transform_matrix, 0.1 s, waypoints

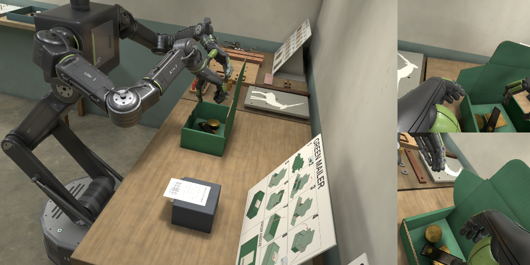R 509 0 975, 1 2 -100, 85 53 2, 44, tips 15 17 124, 21 76 125, 4 77 125, -12 77 122, -28 78 110. L 497 186 1008, -3 -81 -58, -100 -2 8, 80, tips 15 1 124, 21 -94 125, 4 -94 125, -12 -94 122, -27 -96 107. Base. Camera 666 -1060 1507, -14 83 -54, 97 23 10
right matrix: -0.530 0.848 0.012 0.509 0.848 0.530 0.019 0.000 0.010 0.021 -1.000 0.975; gripper: 0.044; thumb: 0.015 0.017 0.124; index: 0.021 0.076 0.125; middle: 0.004 0.077 0.125; ring: -0.012 0.077 0.122; little: -0.028 0.078 0.110
left matrix: 0.077 -0.996 -0.034 0.497 -0.582 -0.017 -0.813 0.186 0.810 0.083 -0.581 1.008; gripper: 0.080; thumb: 0.015 0.001 0.124; index: 0.021 -0.094 0.125; middle: 0.004 -0.094 0.125; ring: -0.012 -0.094 0.122; little: -0.027 -0.096 0.107
base: 0.000 0.000 0.000

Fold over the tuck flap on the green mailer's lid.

right matrix: -0.290 0.956 0.051 0.512 0.957 0.290 0.018 -0.009 0.003 0.054 -0.999 1.065; gripper: 0.045; index: 0.021 0.077 0.125; little: -0.028 0.080 0.109
left matrix: 0.181 -0.982 0.047 0.492 -0.364 -0.111 -0.925 0.164 0.914 0.150 -0.378 1.018; little: -0.027 -0.095 0.106
